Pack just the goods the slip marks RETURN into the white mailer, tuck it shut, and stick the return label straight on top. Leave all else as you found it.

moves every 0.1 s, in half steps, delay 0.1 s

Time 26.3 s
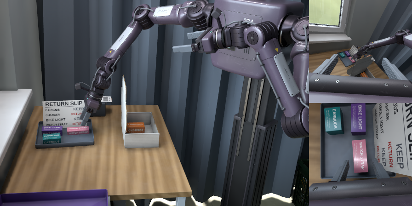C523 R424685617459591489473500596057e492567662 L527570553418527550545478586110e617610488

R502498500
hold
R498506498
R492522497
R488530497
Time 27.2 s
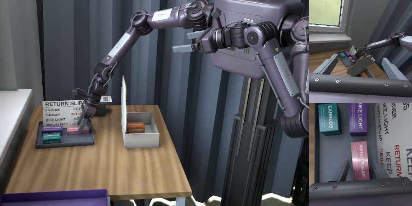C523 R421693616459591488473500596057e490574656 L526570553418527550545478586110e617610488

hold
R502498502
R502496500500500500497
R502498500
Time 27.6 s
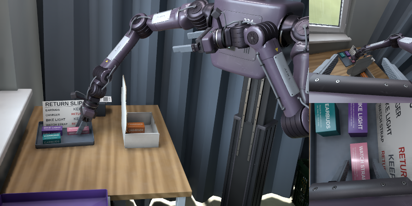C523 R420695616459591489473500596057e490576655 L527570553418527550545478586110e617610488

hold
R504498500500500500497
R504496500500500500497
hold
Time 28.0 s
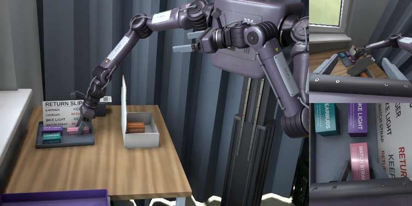C523 R420695616459591489473500596051e490576654 L527570553418527550545478586110e617610488

R502498500500500500497
hold
R502498498500500500497
hold
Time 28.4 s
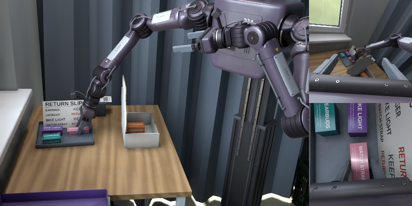C523 R420695616460591489473500596045e490576654 L527570553418527550545478586110e617610488

R502496500500500502497
hold
R504498500500500500497
hold
R504498500500500500497
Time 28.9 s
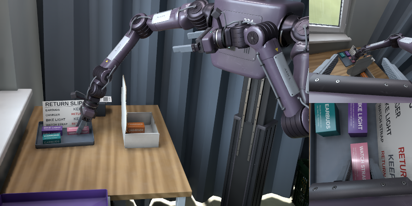C523 R420695616459591488473500596041e490576655 L527570553418527550545478586110e617610488

R504498500500500500497
R502498500500500500497
R502498500500500500497
R502498500500500500497
R502494500500500500497
R502470500500500500497
R504440502500500500497
R513420513500500502497
R522412524500500504497
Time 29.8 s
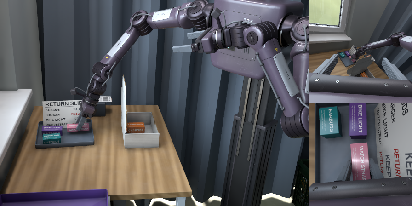C523 R420689616459591488473500596041e490572658 L526570553418527550545478586110e617610488

R528406535499502506497
R536406542499502506497
R541410549498502504497
R545414551498502504497e557426546
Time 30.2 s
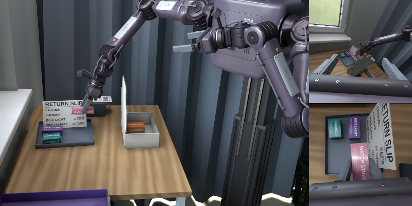C523 R426669624455589489474499597041e497555670 L527570553418527550546478586110e617610488

R552420556500504504497e566430543
R560428561500506504497
R565436565498508502497
R572444564498508502497
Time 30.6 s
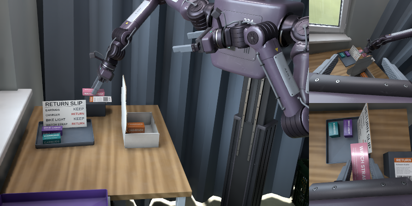C523 R438649638452587490478500598041e516533680 L527570553418527550546478586110e617610488

R578454563500508502497e579438512
R584464561500506502497e580446506
R591476554500504504500e576450500
R598488545500502504497e571456495
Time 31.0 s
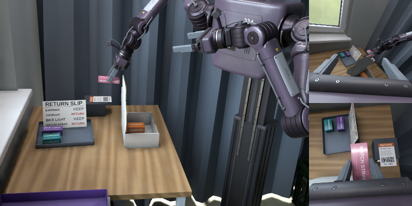C523 R454641650450586492483500599041e531523682 L527570553418527550546478586110e617610488

R602502527500498504500e555468492
R602514509500496504500e516470484
R585524491500494504500e474480481
R565530475500492504500e445498488
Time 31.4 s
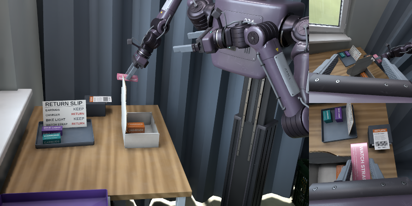C523 R476641657448585491483500598041e542514680 L527570553418527550546478586110e617610488

R555540456500492502500e434528501
R551550439500494500500
R542554422500496498500
R529556413500498496500
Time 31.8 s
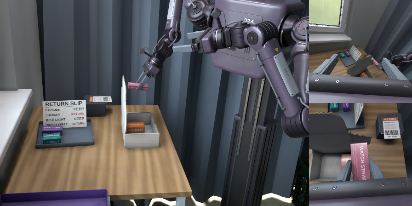C523 R488650647447584488477499597041e529520680 L526570553418527550545478586110e617610488

R516558409501500492500
R504558408501504490500
R494558407501508488500
R489554410503510488500
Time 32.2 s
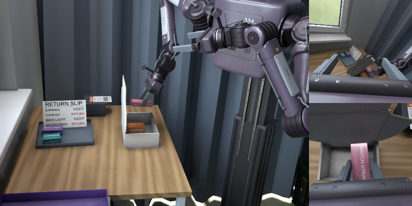C523 R492663627452587489478500597041e513540680 L527570553418527550545478586110e617610488

R490544427503508490500
R492532443501506492500
R497516470500504496500
R503502492
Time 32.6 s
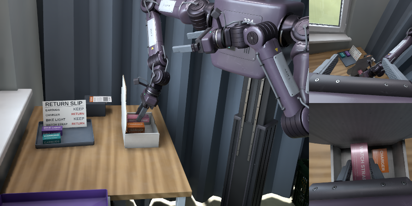C523 R489674610458590493484500599041e500556672 L526570553418527550545477586110e617610488

R506498503500500500497
R504498502500500500497
R502498500500500500497
R502498498500500500497
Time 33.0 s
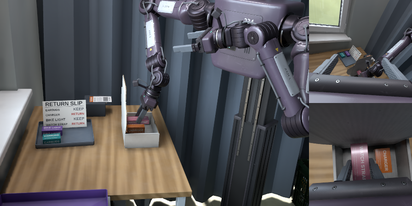C523 R489674609458591494484500599041e499557671 L527570553418527550545478586110e617610488

R502498500500500500497
R504498500500500500497
R504498500500500500497
R504498500500500500497
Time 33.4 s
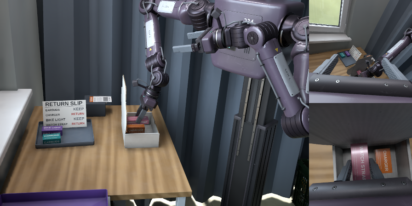C523 R489674609458591494484500599041e499557671 L527570553418527550545478586110e617610488

R502498500500500500497
R502498500500500502497
hold
R504498500500500500497
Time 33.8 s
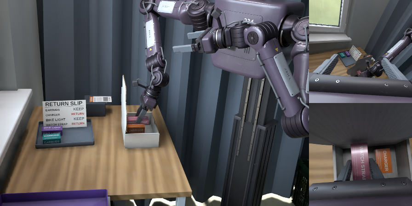C523 R489674609458590494485500599041e499557671 L527570553418527550545478586110e617610488

R504498500500500500497
hold
hold
R504500502500500500497
R504500502500500500497
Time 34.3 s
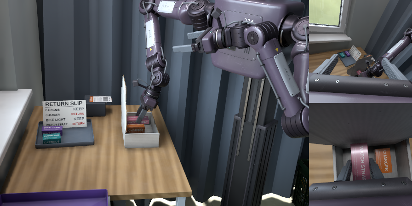C523 R489674609458591494485500599041e499557671 L527570553418527550545478586110e617610488

R504500500500500500497
R504498500500500500497
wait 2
R504520500
R504544500
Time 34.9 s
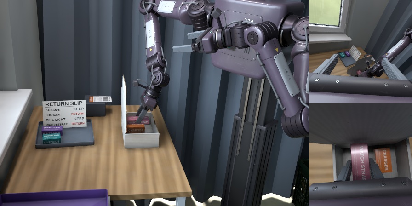C523 R489676609458591494485500599041e498558670 L527570553418527550546478586110e617610488

R502558500500500500497
R500562500500500500497
R504556500500500500497
R504544500500500502497
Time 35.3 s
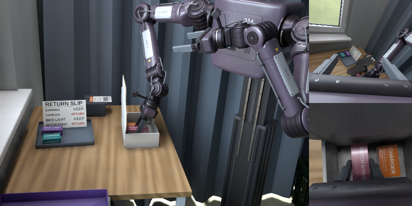C523 R489688609459591494485500599041e494565664 L526570553418527550545478586110e617610488

R504532500e486522476
R504522500500500500513e488512481
R502510500
R502502500
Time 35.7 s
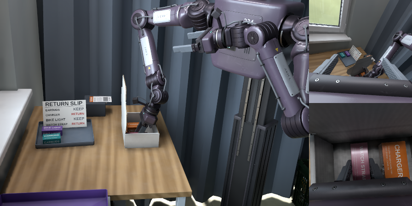C523 R489695609458591494485500599041e491571659 L527570553418527550545478586110e617610488

hold
hold
hold
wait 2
R506478501
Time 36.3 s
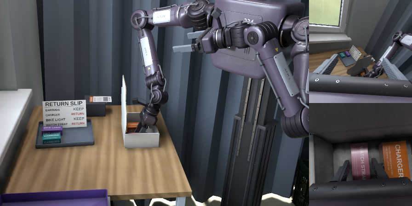C523 R489695609458591494485500599054e491571658 L527570553418527550545478586110e617610488

R510454501
R512438503
R514432503
R514430501
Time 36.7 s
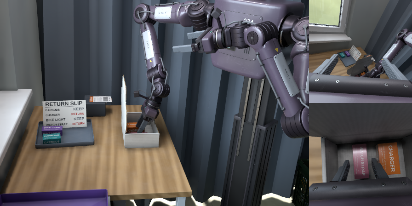C523 R491685610458591494485500599054e493565664 L527570553418527550546478586110e617610488

R512434501
R512442501
R510452501
R506472501
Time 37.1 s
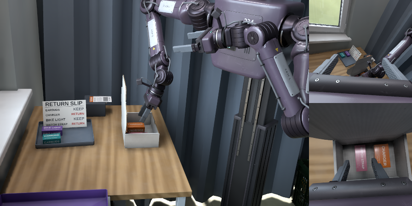C523 R493671610458591494485500599054e500556672 L527570553418527550546478586110e617610488

hold
hold
hold
hold
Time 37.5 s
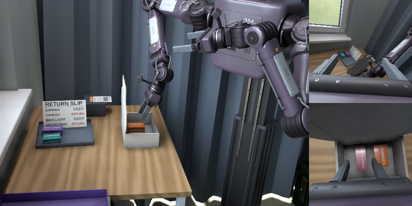C523 R493669610458591494485500599054e502554674 L527570553418527550545478586110e617610488

B500500499
B498501493
B496503481
B493505466
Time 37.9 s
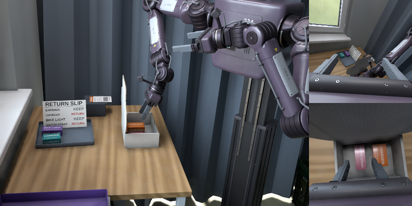C523 R494669612458591495486500599054e503554675 L526570554419527552547477585110e616610488

B490506453
B487508444
B485509436
B485510431
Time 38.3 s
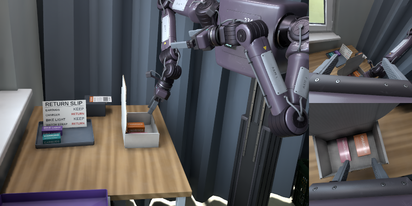C523 R504669629458591501502500600054e520554688 L528570568427527563559478577110e607610488

B485511429
B485511429
B485510432
B487509438
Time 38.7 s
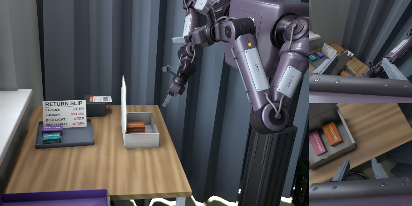C523 R524669651459591510524500597054e552554705 L533570586443527578575478562110e594610491

B489507447
B491506457
B493504470
B496502483
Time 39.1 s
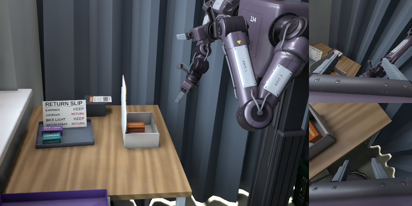C523 R540669664461591516538500592054e578554713 L539570598456527586584478550110e583610495

hold
hold
hold
hold
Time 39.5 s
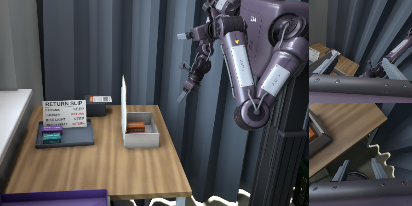C523 R542669665461591517540500592054e583554714 L539570599457527586584477549110e581610496

hold
R486494497498490504481 L478516500490506499460e483482492
R466488494497476508500 L446534498480510498460e464458478
R448482495497466512500 L424548498474514499460e453438471
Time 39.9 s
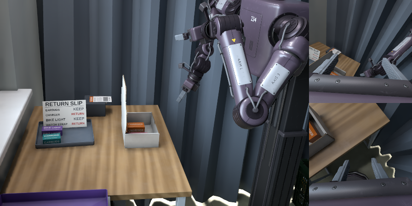C523 R539669665459590514534501594054e583553715 L536573599460531586586480547110e580608495

R434480493495458514500 L412556499468516499500e444428478
R429476490492452515500 L408556496468516499500e439418489
R427474490492450517500 L410556496466516498460e437420505
R429474490492450517500 L412558495466516498460e440420518
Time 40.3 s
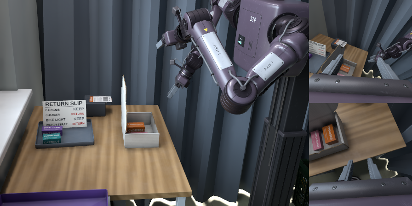C523 R524664663448585494501508600035e588550715 L515585599471552580591489540078e568593491

R429472490492448517500 L414562491466516498465e444426530
R429472488492448517500 L421572484468514497500e452430533
R429472488492450517500 L430580475468514497500e463434530
R431472489492448517500 L442588464470512499500e471442527
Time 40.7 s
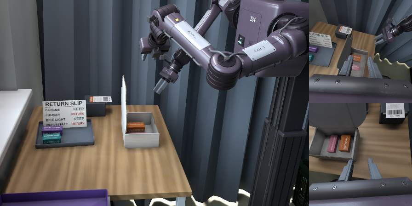C523 R507659662445577468461511592035e589549715 L496601597482572568595495530035e556576496

R433472489492448515500 L454592457474508499500e479464526
R433472487490450515500 L465596452476508497500
R435472489492450517500 L471598451476508497500
R435472491492448517500 L473598451476506497500
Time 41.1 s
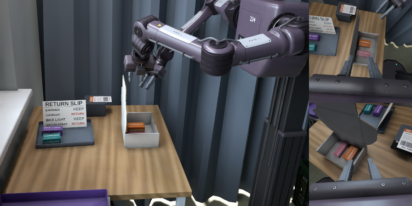C523 R492653659454568443428509569035e582554714 L486622588489584553597499523035e551568502

R435474491492448515500 L475594453476506497500
R437476491496448516500 L478582457480506498500
R441476490501450514500 L483562466484506498500
R453480485513454507500 L494532481
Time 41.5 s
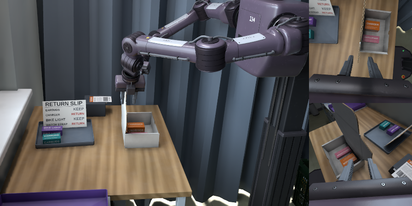C523 R476648658473561425406500534035e567561710 L480642578493592539598500518035e548568511

R468484482528458503500 L501506492498500502500
R482488482540464500500
R492494485546470499500
R495498489547474497500e436464441 L506498501
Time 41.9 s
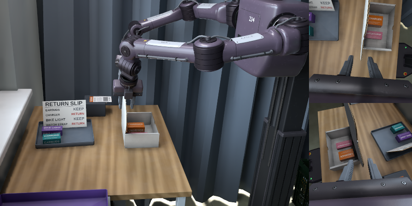C523 R469645654494576435400495504035e548561699 L479645577493593537599501517035e547568513

R497498492543476496500e440464441
R497496494534482498500
R499496494524486499500
R500498496514492499500
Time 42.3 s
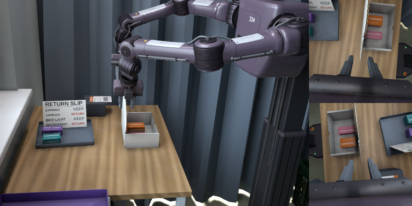C523 R467645653505592461401499485035e536553687 L479645577493593537599501517035e547568514

hold
hold
hold
hold
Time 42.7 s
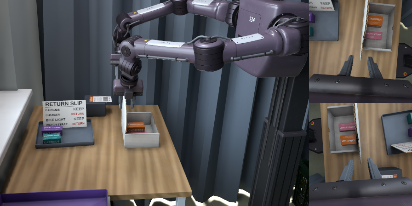C523 R467645653505593463401499484035e535552686 L479645577493593537599501517035e547568514

hold
R505498494 L506500497
hold
L504498496
hold
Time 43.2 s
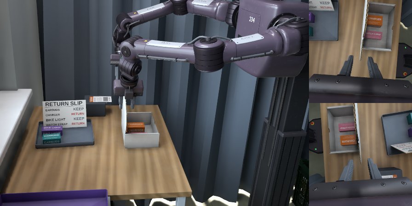C523 R467645652505593463401499484035e535552686 L479645577493593537599501517035e547569513

hold
R507516493 L505516507
R510534485 L505534513500502500500
R508542481 L502542516
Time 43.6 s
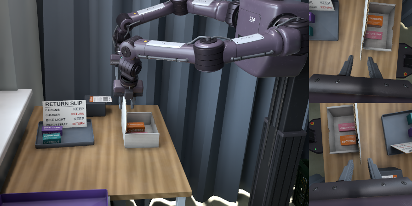C523 R467646652505593463401499484035e535553686 L479647577493593537599501517035e547569514

R506542481500502500500 L500542518
R506540483 L501542514
R506534485 L501532512
R505518488 L503518506
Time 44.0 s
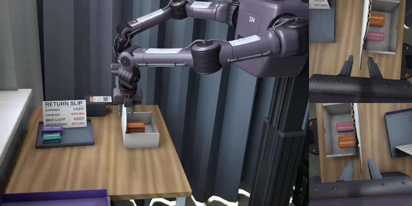C523 R468656648505593463401500485035e534558684 L478656581494593537599500516035e547573521

hold
hold
R504496498500500500465 L506498497500500500465
hold
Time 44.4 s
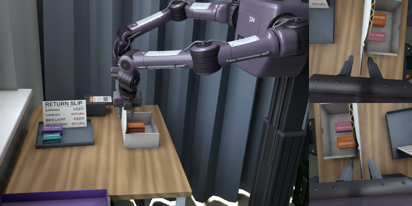C523 R468659647505593463401499485035e533559683 L478659582493593537599501516035e547574523

hold
hold
hold
hold
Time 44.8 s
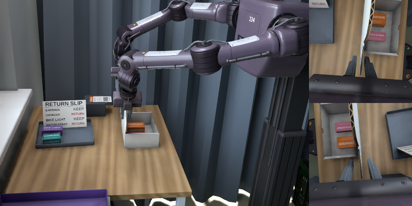C523 R468659647505593463401500485028e533559683 L478659582494593537599501516011e547574523

hold
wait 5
R504496500 L506496499
hold
R504496500
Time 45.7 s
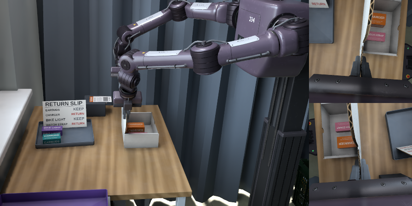C523 R468659647505593463401499485002e533559683 L478659582494593537599500516002e547574523

L504496496
hold
R504496500500502500500 L506498497500498500500
R508496499500512500500 L508498497500488500500
R510498499500524500500 L512498499500476500500
R514498499500536500500 L514498499500464500500
